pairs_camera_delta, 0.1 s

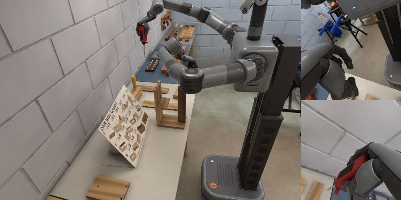R -52 -466 1415, 0 80 61, -86 -31 40, 35, tips 17 22 123, 26 74 124, 6 74 125, -15 70 121. L 234 -166 1223, 7 82 57, -86 34 -38, 8, tips 17 -29 108, 25 -63 109, 6 -44 75, -13 -40 67. Base. Camera 892, -8 -82 -57

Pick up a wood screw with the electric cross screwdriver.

R: position x=-4 y=+3 z=-5 rotation rx=+0.3 ry=+0.1 rz=-0.2 grip=-15 thumb thumb_x=+7 thumb_y=+50 thumb_z=-26 index index_x=-1 index_y=-21 index_z=-6 middle middle_x=+0 middle_y=-23 middle_z=-8 ring ring_x=+1 ring_y=-6 ring_z=-2 | L: position x=-3 y=+4 z=-3 rotation rx=+0.2 ry=+0.1 rz=-0.2 grip=-1 thumb thumb_x=+0 thumb_y=+0 thumb_z=+0 index index_x=+0 index_y=+1 index_z=+0 middle middle_x=+0 middle_y=+0 middle_z=-1 ring ring_x=+0 ring_y=+0 ring_z=+0 | base forward=-4 left=+0 turn_left=-1.4
